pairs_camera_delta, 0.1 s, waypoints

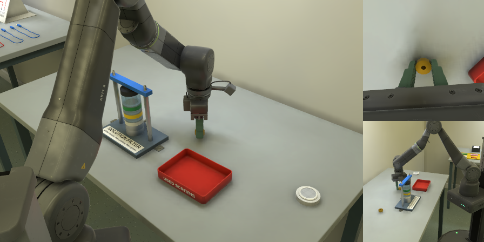R 54 29 1128, 4 84 55, -5 55 -83, 28. Camera 668, -4 -84 -55

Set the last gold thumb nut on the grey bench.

position x=+0 y=+7 z=+4 rotation rx=+0.0 ry=+0.2 rz=-0.2 grip=+16
